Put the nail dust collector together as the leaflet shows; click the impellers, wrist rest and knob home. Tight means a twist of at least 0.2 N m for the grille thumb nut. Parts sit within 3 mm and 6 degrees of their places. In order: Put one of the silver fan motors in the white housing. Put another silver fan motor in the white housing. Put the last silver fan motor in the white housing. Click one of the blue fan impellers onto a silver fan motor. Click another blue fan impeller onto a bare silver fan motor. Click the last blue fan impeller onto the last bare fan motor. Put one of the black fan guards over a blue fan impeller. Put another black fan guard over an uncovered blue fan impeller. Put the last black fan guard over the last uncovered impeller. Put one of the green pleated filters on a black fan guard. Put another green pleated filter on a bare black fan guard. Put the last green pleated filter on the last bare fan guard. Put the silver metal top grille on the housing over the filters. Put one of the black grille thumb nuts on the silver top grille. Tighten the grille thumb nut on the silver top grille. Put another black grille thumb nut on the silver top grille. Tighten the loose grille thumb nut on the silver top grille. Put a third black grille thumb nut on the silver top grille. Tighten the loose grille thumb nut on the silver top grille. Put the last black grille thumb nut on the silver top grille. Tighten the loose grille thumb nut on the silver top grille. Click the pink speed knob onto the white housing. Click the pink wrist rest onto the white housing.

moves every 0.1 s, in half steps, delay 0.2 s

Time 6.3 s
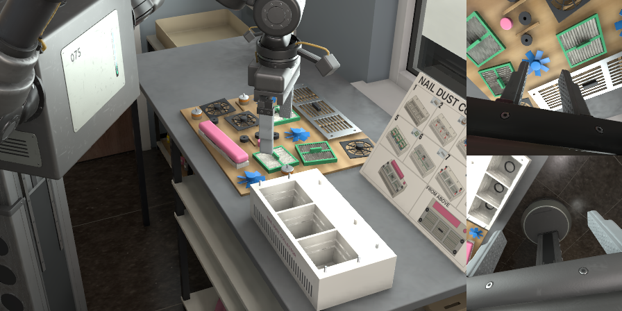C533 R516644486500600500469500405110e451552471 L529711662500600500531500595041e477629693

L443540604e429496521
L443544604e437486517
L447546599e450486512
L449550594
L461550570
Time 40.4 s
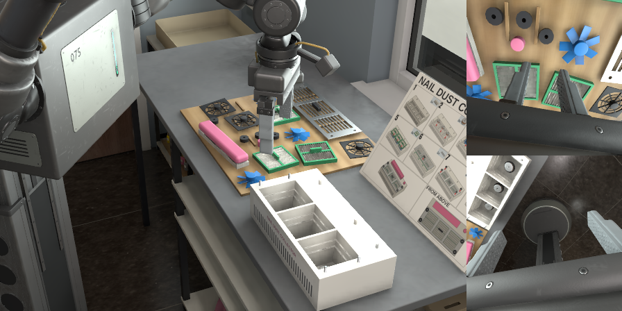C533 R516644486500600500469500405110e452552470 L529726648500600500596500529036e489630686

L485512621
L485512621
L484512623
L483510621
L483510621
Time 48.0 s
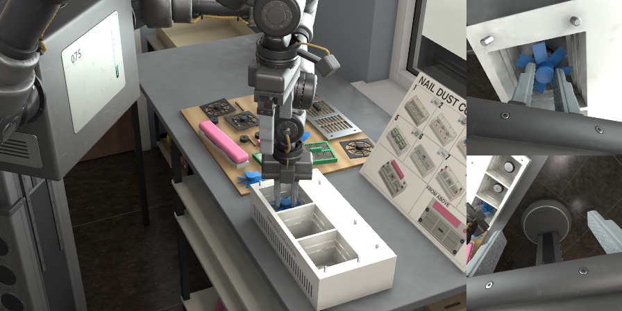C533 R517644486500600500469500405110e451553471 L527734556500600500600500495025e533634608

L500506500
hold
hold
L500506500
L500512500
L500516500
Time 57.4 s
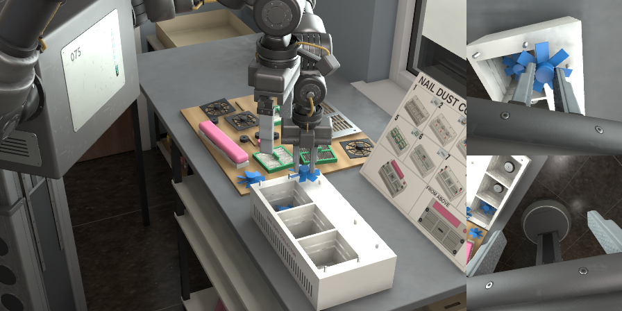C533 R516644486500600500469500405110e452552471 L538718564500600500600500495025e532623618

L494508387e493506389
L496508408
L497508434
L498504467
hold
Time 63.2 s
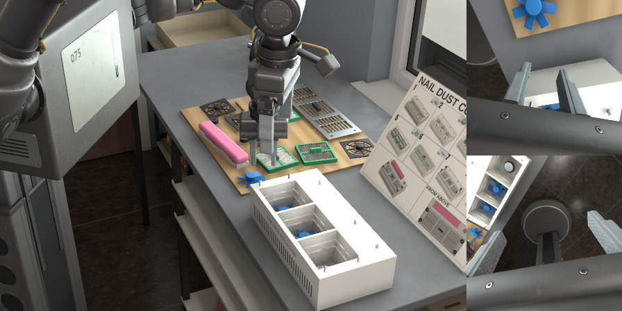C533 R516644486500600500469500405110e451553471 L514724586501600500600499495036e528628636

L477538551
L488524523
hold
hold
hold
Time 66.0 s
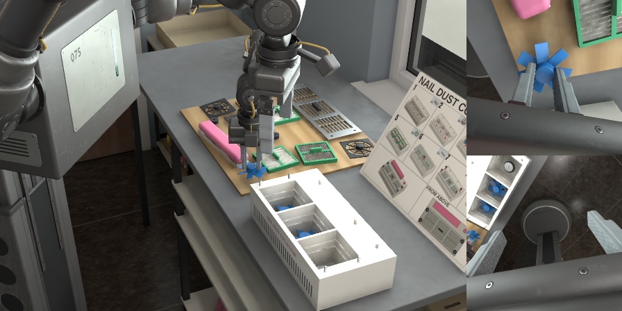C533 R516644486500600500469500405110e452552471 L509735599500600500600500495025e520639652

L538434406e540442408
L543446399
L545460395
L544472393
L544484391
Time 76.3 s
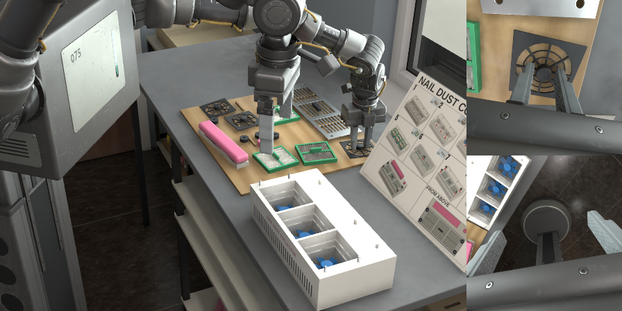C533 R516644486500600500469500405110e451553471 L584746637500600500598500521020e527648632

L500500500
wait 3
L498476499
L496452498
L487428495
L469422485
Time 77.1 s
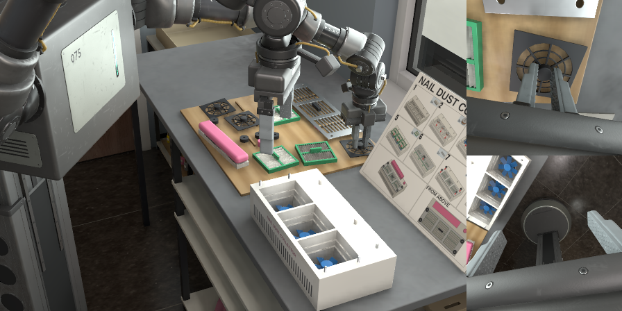C533 R517644486500600500469500405110e451553471 L584744637500600500598500521018e527647632

L439428469500498500500
L413444454500496500500
L399460440499494502500
Re502500501 L398468433499494502500e471474551
L402474423499494502500
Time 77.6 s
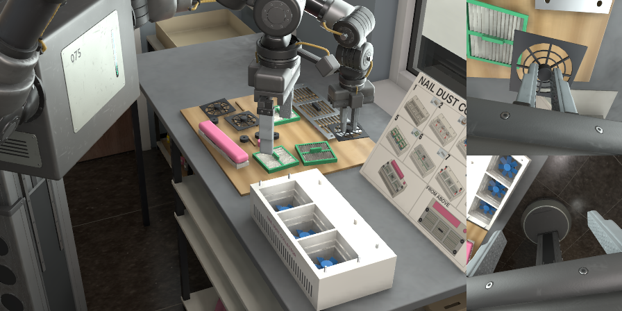C533 R516644486500600500469500405110e451553471 L571728631501600501597499523018e521632651

L406478418499494502500
L411480412498494504500
L416480405499494502500
L423484397499494502500e526490457
L429486393501494503500e536490437
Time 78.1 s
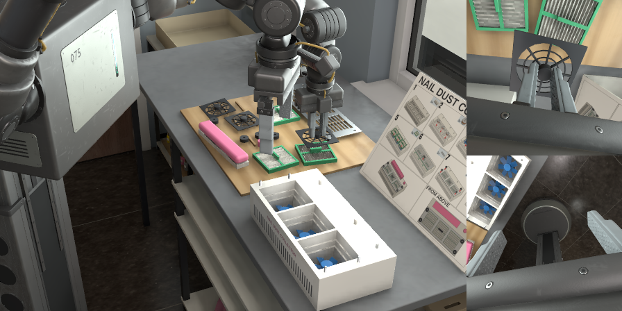C533 R516644486500600500469500405110e451553471 L549722612501600500596499527018e517628658

L439488389501494503500e543480416
L446490383499494502500e543482405
L456494381499494502500e542482392
L461498378499494502500
L471500380499494502500
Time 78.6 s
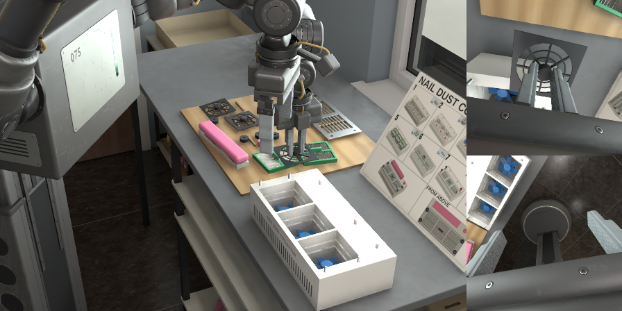C533 R516644486500600500469500405110e452552471 L533718585501600500595499532018e525625642

L476502384
L485502403500496500500
L491502427
L496502462498498499500
hold
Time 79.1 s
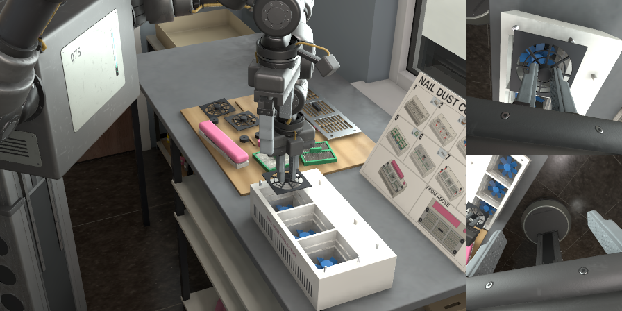C533 R516644486500600500469500405110e452552471 L527719558500600501593500536018e532625615

hold
hold
hold
hold
L500514500
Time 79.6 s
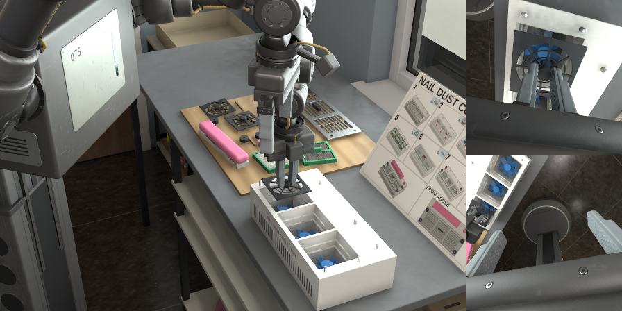C533 R516644486500600500469500405110e452552471 L527719556500600500593500537018e532626611

L500528500
L500548500e502526490
L500556500e501532487
L497550501e500534489
L500534500
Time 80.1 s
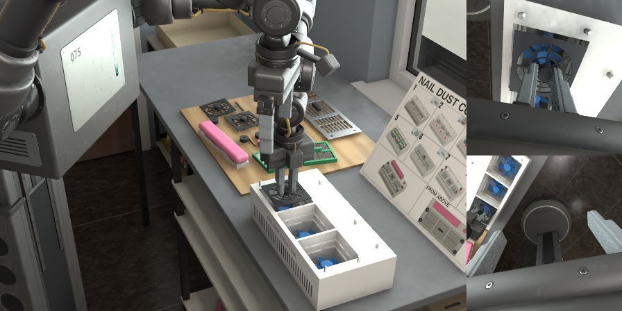C533 R516644486500600500469500405110e452552471 L527723555500600500593500537018e533629610

L500520500
L500512500
hold
hold
hold
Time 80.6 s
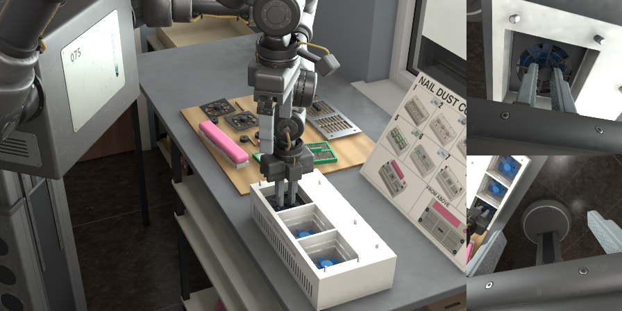C533 R516644486500600500469500405110e452552471 L527732555500600500593500537018e532635609

L500510500
L500518500
L499520502
L500510500
hold
hold
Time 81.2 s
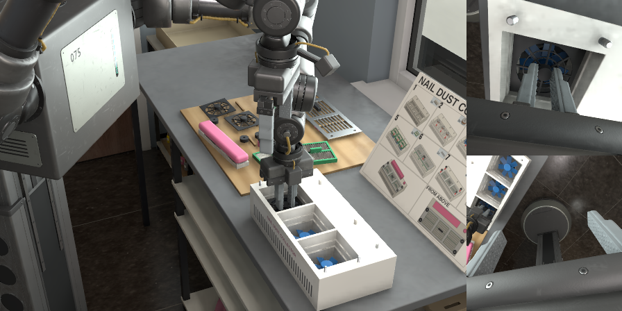C533 R516644486500600500469500405110e452552471 L527735555500600500593500537018e532637609

hold
L500500500500500500512
hold
hold
hold
hold
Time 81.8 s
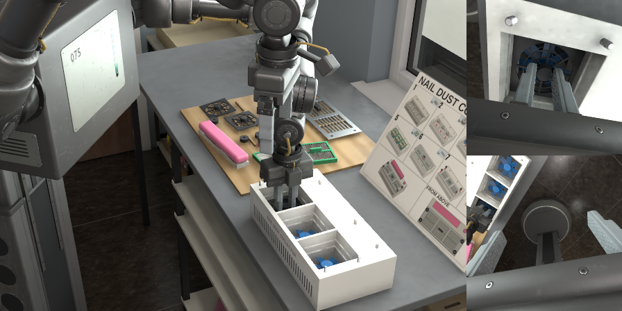C533 R516644486500600500469500405110e452552471 L527735555500600500593500537022e532637609

hold
L500478500
L499454502
L502432512500504500500
L500428526500508500500
L504442560500516500500e494448562
L504464590500526500500
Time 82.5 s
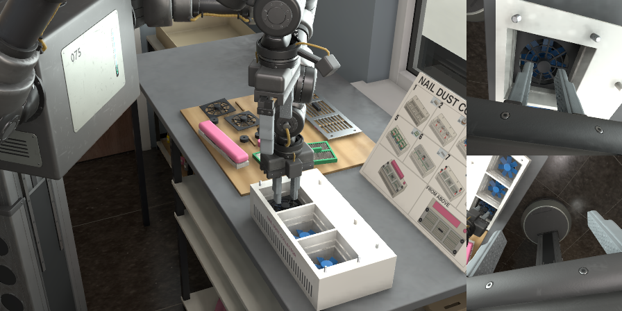C533 R517644486500600500469500405110e452552471 L527728556500600500593500536030e532633610

L505484616502534501500
L500496621502536501500
L497504624500536500500
L491508622500536500500
L489510623500536500500
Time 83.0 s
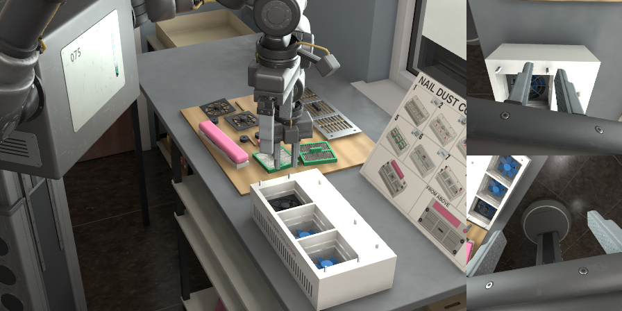C533 R516644486500600500469500405110e452552471 L528719577500600500599500515030e529625632

L485512621502538501500e441504608
L481514620502538501500e434504603
Re499498502 L480514619500538500500e425506604
L475512619500538500500
L471514620500538500500
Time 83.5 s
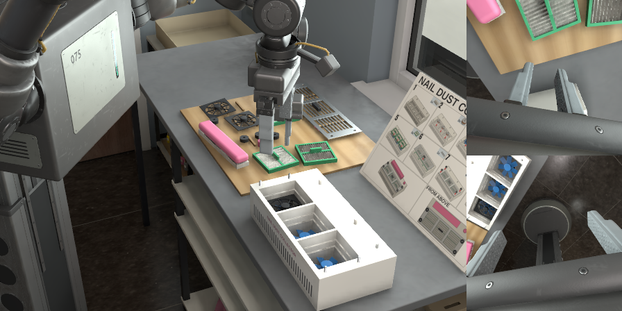C533 R516644486500600500469500405110e451553471 L525722607500600500599500484030e516626660

L463516617502538501500
L462514614503538499500
L458514615501538498500
L454514613500538500500
L450514611500538500500
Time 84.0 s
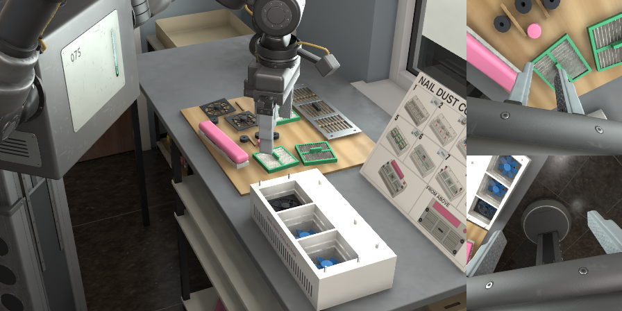C533 R516644486500600500469500405110e451552471 L519725633500600500590500456030e493630683

L447514608500538500500
L444514607500538500500
L443514604503536499500
L438514604503536499500
L433514602502536501500
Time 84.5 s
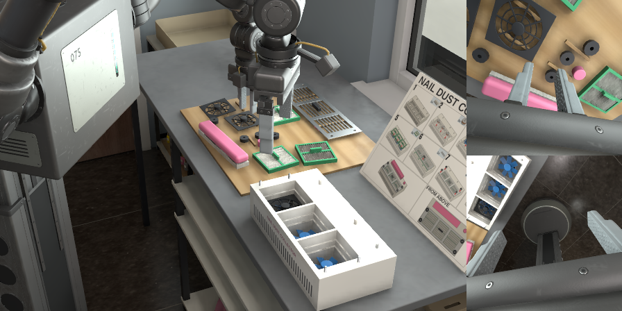C533 R516644486500600500469500405110e451552471 L506729663500600499570500428030e464634697

L430514599500536500500
L433514591500536500500e408504504
L443514576501530498500e426502500
L459512552500520500500e455498499
L478506528500510500500e477496499
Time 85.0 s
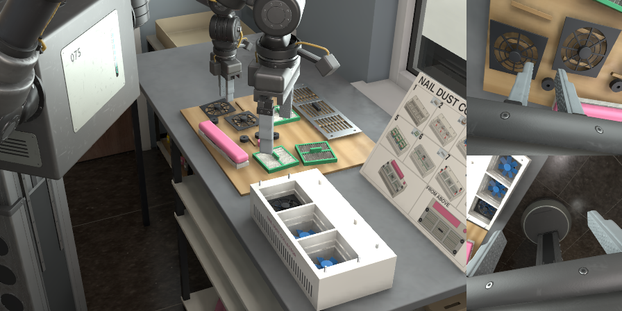C533 R516644486500600500469500405110e451552471 L490733687500600500545500411030e438634701

hold
hold
hold
hold
L500506500502500494500
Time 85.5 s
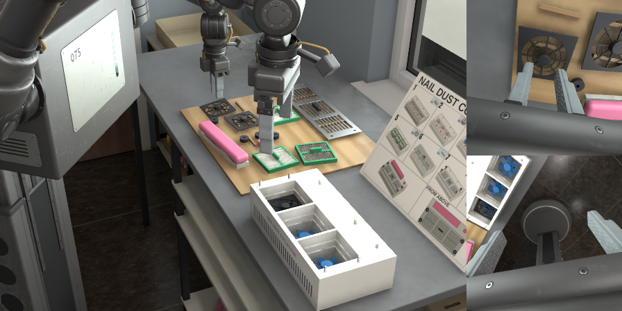C533 R516644486500600500469500405110e451552471 L484734694500600499537499407030e432634701

L498514499505500489500
L496526498507500483500
L495534496508500481500
L499538497505500487500
L502538501e494522498
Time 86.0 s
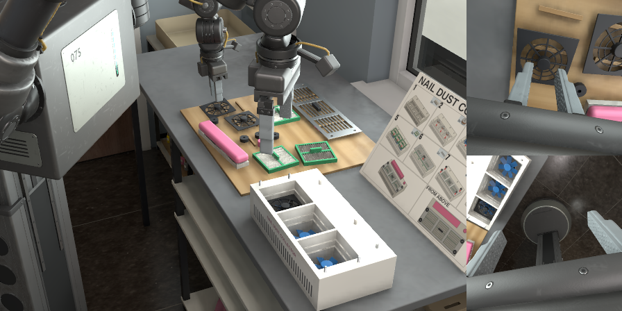C533 R516644486500600500469500405110e451552471 L484738694508600503537500407030e428636700

L504530502
L502518501
L501508498
hold
hold
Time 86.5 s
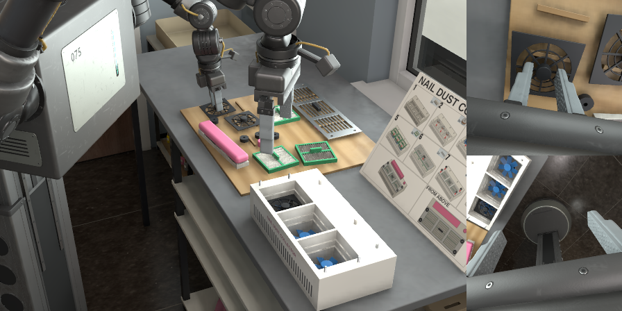C533 R517644486500600500469500405110e451552471 L485745694512599504537500407030e427640700

hold
hold
L500500500500500500470
hold
hold
hold
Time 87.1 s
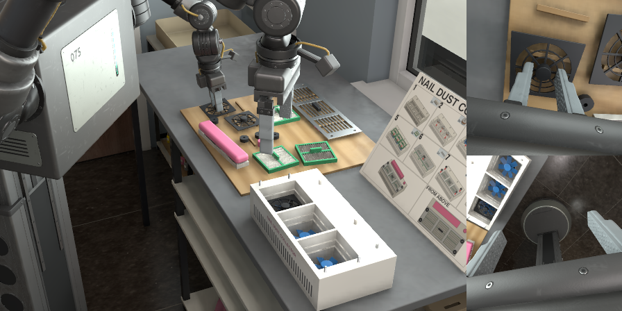C533 R516644486500600500469500405110e451552471 L485745694512599504537500407028e427640700

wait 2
L500478500
L501454498
L508434486499500502500
L521432470e509478504
L540440443498500504500e545484505
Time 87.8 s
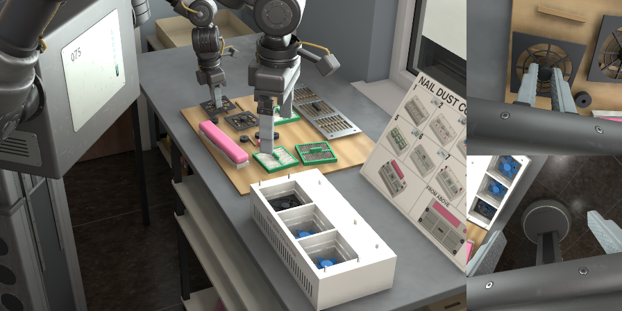C533 R517644486500600500469500405110e452552471 L485741694512599504537500407018e426638700

L558456422e576494505
L566470406498502504500e602498503
L569476401
L564482396499502502500
L562482396499502502500
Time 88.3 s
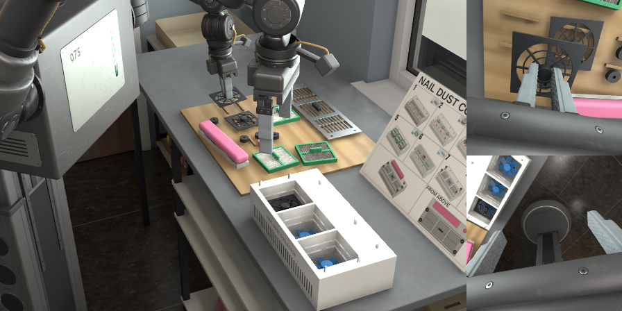C533 R516644486500600500469500405110e451552471 L495728680510599504536500407018e438634701

L561486393
L558486394498500504500
L554488393
L551488391
L547488390499502502500e629486432
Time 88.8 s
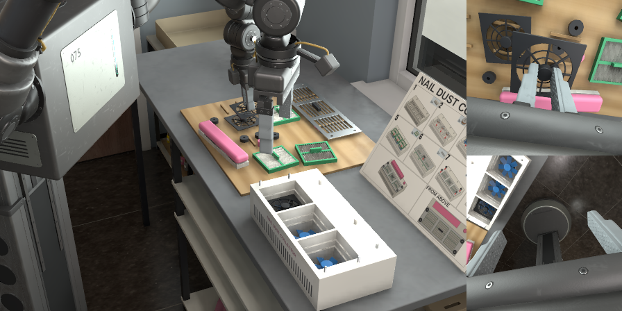C533 R516644486500600500469500405110e451552471 L509724655508600503535500406018e469633696

L545488389e620484422
L546486387499502502500
L542490385498502504500
L540490385
L537490383e591476394
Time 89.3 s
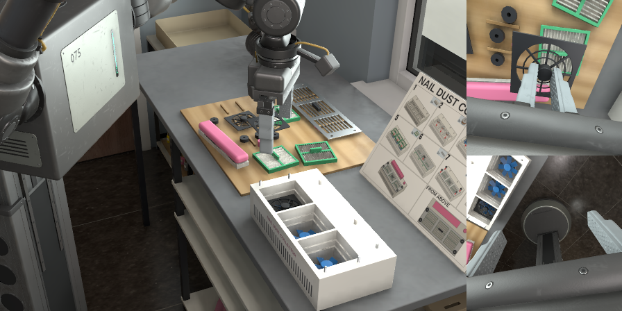C533 R516644486500600500469500405110e451553471 L520722630507600503535500406018e499630678

L532490385499500502500e580470392
L530488383
L526492383499502502500
L524494382497502501500
L520496383
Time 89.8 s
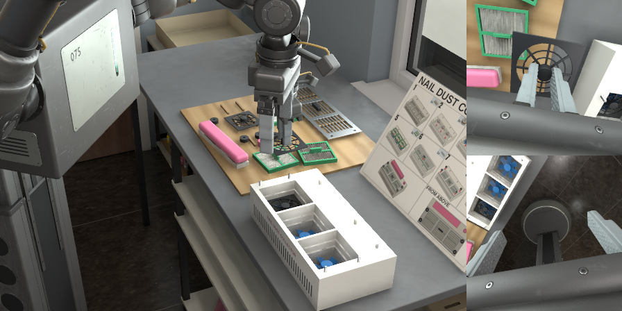C533 R516644486500600500469500405110e452552471 L530719599505600502534500406018e520625652

L519498380499500502500
L517500379499502502500e529498380
L512502380
L510502379497502501500
L506504379e506496379
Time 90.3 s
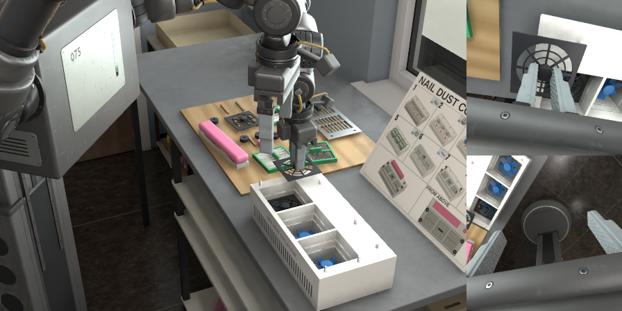C533 R516644486500600500469500405110e451552471 L535719570503600501533501406018e531626624

L505508381498500504500e500488379
L504510385e493492380
L501510408e492508413
L499506433498502499500e492510441
L498506467
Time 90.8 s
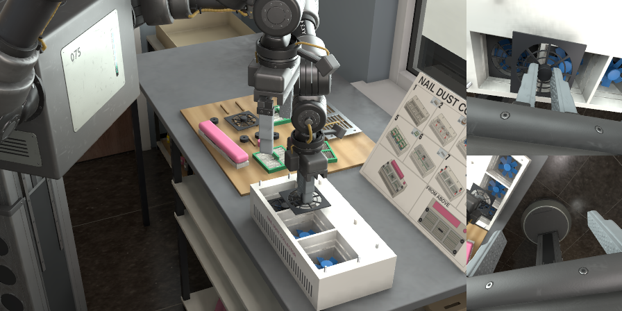C533 R516644486500600500469500405110e451553471 L537721541500600501532501405018e532625595

hold
hold
hold
hold
hold
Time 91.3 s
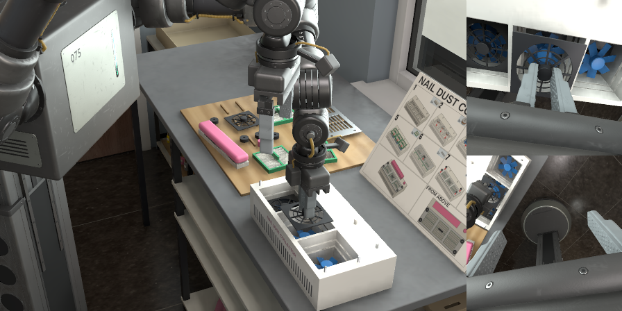C533 R516644486500600500469500405110e451553471 L537721532501600500532500405018e531626587

L501518498500498500500
L501538498
L498550499500498500500
L500546500500498500500
L500534500
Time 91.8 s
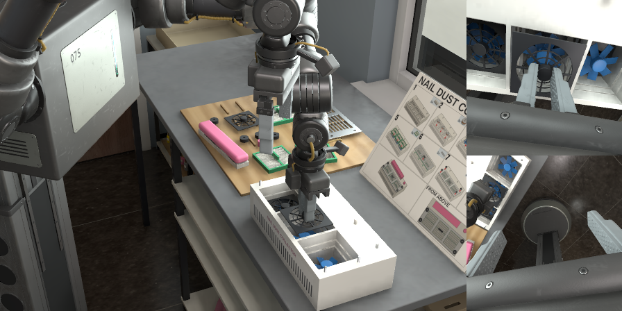C533 R516644486500600500469500405110e451553471 L537725532500600500532500405018e531629586

L500520500
L500508500
hold
hold
hold
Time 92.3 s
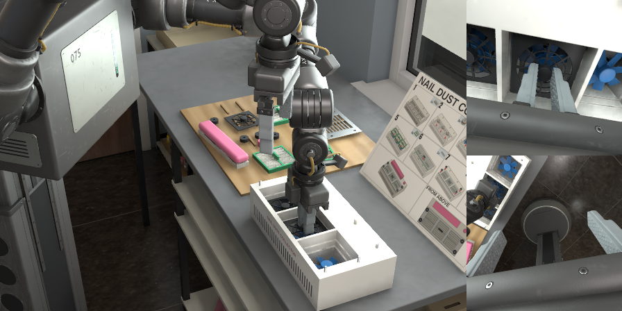C533 R516644486500600500469500405110e451553471 L537732532501600500533499406018e530634585

L499498502
L499494502
hold
hold
hold
L500498500
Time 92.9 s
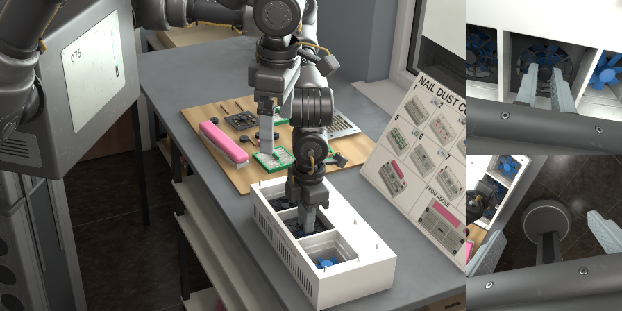C533 R516644486500600500469500405110e451553471 L537731532500600500533500406018e530633586

hold
L499502502
L499508502
hold
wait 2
L500510500
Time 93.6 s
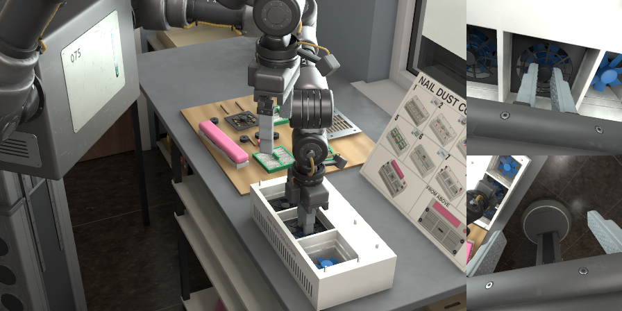C533 R516644486500600500469500405110e451553471 L537732532500600500533500406018e530634586

L500518500
L500520500
hold
L500504500
hold
hold
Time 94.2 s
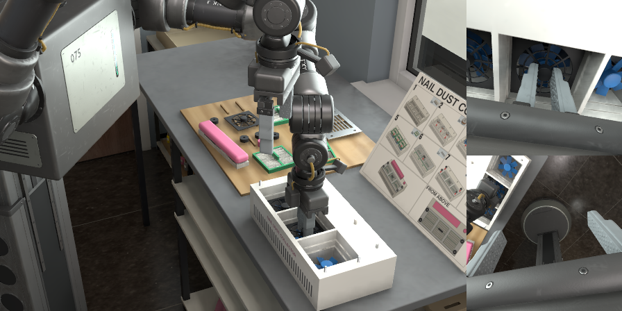C533 R516644486500600500469500405110e451553471 L537735532500600500533500406018e530636585

L500500500500500500512
hold
hold
hold
hold
hold
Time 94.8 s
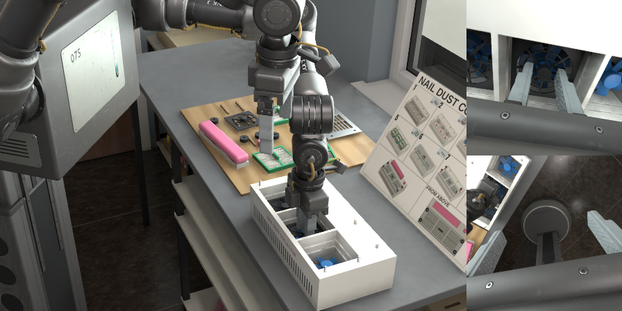C533 R516644486500600500469500405110e451553471 L537735532500600500533500406030e530636585

L498478499
L499456502
L500434511
L498430527e509444536
L493440560
L489458591
L487480611
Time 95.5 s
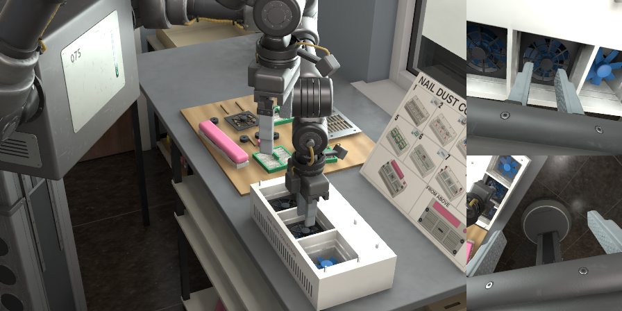C533 R516644486500600500469500405110e451552471 L536725534501600500533500406030e531629589

L486488620
L486496620
L482500618e487494611
L480504619e481492611
L478506618
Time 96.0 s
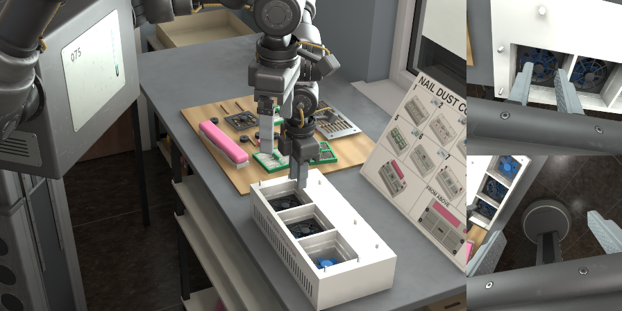C533 R517644486500600500469500405110e452552471 L534719560501600500533499406030e532624614

L479508616
L478512618
L477512616
L476512618
L474514617
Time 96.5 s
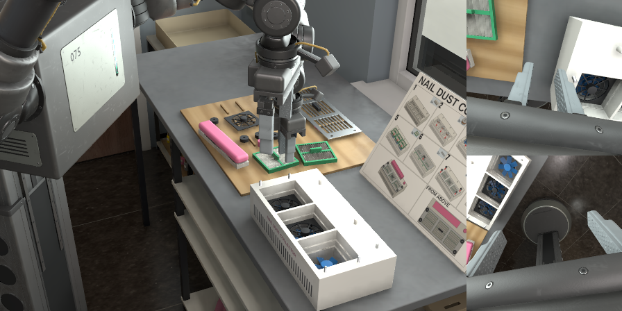C533 R516644486500600500469500405110e452552471 L529720586501600500533500406030e525624642

L473514614
L470516615
L470514615e412508594
L468514615
L467514612
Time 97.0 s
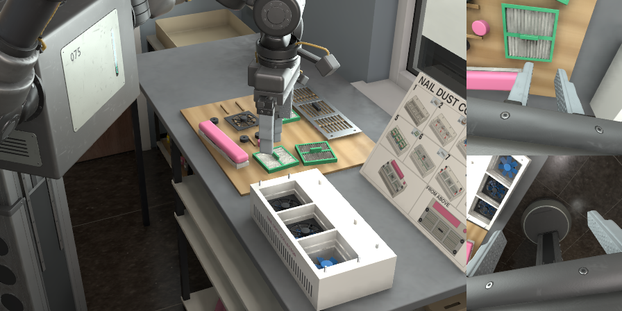C533 R516644486500600500469500405110e452552471 L522724617500600500533500406030e509627669

L466516616
L465516613
L463516612
L464514610
L464514610
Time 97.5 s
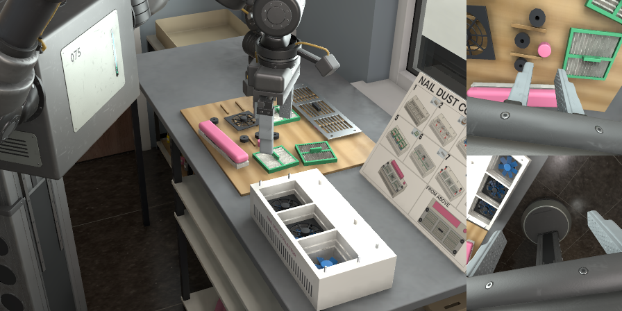C533 R516644486500600500469500405110e451552471 L514728645500600500533500406030e483631689

L463514608
L467514586
L477512562
L490508530
L497504512
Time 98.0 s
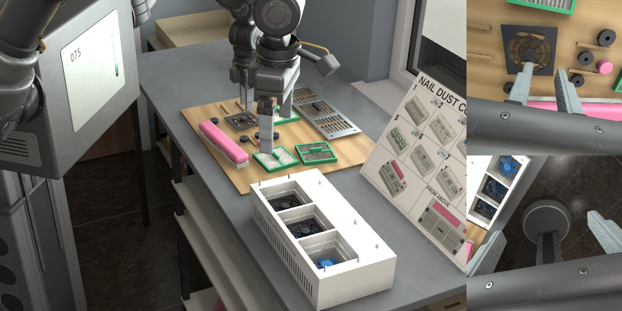C533 R516644486500600500469500405110e451552471 L506731671500600500533500406030e459635698

hold
hold
hold
L498518499
L498538499
